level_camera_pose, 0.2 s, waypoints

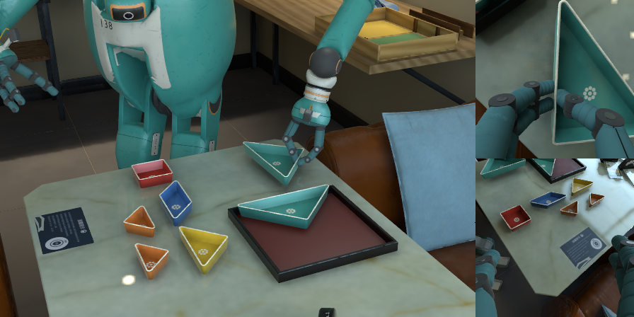R -459 502 1356, 67 68 -29, -24 -17 -96, 126, tips 0 -75 146, 12 74 147, -12 74 147. L 127 700 1415, -26 94 -20, -92 -19 33, 0, tips 0 7 144, 12 -6 146, -12 -7 146. Base. Camera 1441, -1 44 90, 100 3 0
R385626589567568471476483404126t500500500i500500500m500500500 L532675604474594480408481533000t500500500i500500500m500500500 B500500500

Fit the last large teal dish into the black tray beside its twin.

L532667602473594480408481533000t500471481i500521488m500522488
